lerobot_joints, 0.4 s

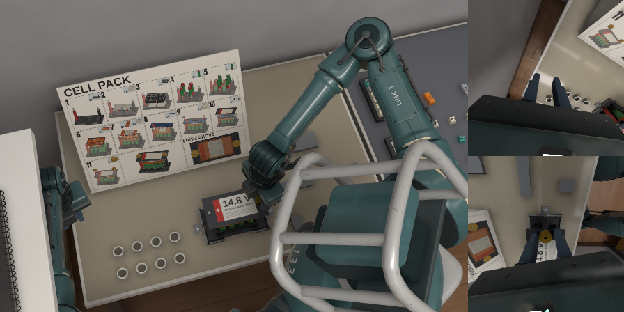R joints 100 27 -120 123 -97 63 -162, 325 -85 905, 0 1 -100, -98 22 1, 32. L joints 77 38 -84 68 81 -85 -162, 568 273 917, -1 0 -100, -20 -98 0, 26. Torso joints 435. Base. Camera 11 309 2144, 32 -31 -90, -67 -74 2
{"right_j1.pos": 99.8, "right_j2.pos": 27.3, "right_j3.pos": -120.3, "right_j4.pos": 123.3, "right_j5.pos": -96.8, "right_j6.pos": 63.1, "right_j7.pos": -162.3, "right_grip.pos": 29, "left_j1.pos": 77.3, "left_j2.pos": 38.1, "left_j3.pos": -83.8, "left_j4.pos": 68.2, "left_j5.pos": 81.4, "left_j6.pos": -85.1, "left_j7.pos": -161.9, "left_grip.pos": 24, "t1.pos": 434.7, "forward.pos": 0.0, "left.pos": 0.0, "turn_left.pos": 0.0}

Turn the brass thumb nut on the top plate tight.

{"right_j1.pos": 99.8, "right_j2.pos": 27.3, "right_j3.pos": -120.3, "right_j4.pos": 123.4, "right_j5.pos": -96.8, "right_j6.pos": 63.1, "right_j7.pos": -162.3, "right_grip.pos": 0, "left_j1.pos": 77.3, "left_j2.pos": 38.1, "left_j3.pos": -83.8, "left_j4.pos": 68.2, "left_j5.pos": 81.4, "left_j6.pos": -85.1, "left_j7.pos": -161.9, "left_grip.pos": 24, "t1.pos": 434.7, "forward.pos": 0.0, "left.pos": 0.0, "turn_left.pos": 0.0}
